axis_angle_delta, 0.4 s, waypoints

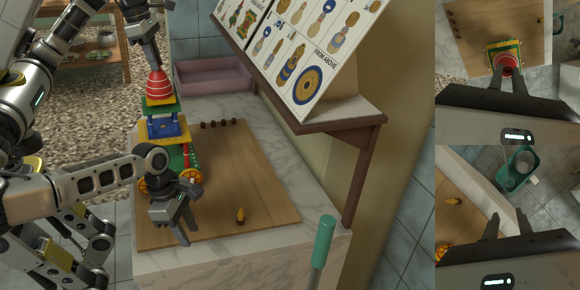R 486 -363 146, 31 -14 -94, -42 -91 0, 36. L 432 14 398, 25 -7 -97, -29 -96 0, 20. Base. Camera 490 -916 775, 9 81 -58, 99 -12 -1

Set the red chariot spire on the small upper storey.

right position: 0.0 0.0 0.0
left position: 0.0 0.0 -0.8; rotation: -1.00 -0.02 -0.09 0.2; gripper: 0.9
